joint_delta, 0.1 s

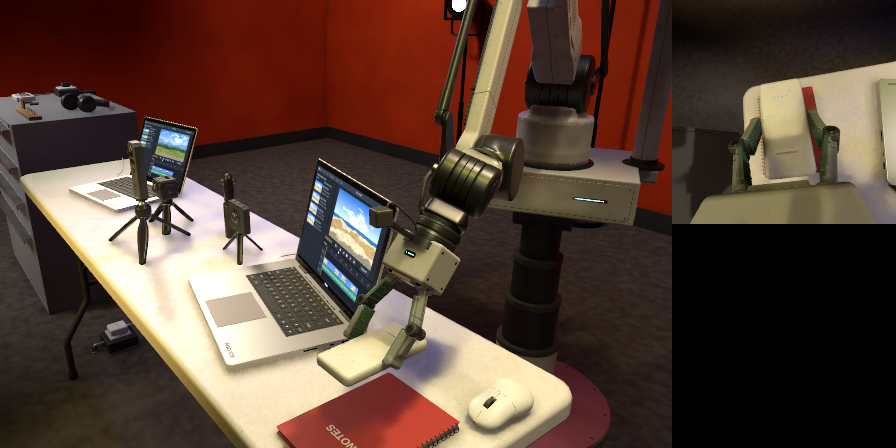R joints 5 51 145 -18 55 -150, 846 -137 139, 55 -30 -78, -48 -88 0, 67. Torso joints 354. Base. Camera 1457 88 555, -85 -39 -35, -41 91 0

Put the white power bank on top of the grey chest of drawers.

R500423441498496502490
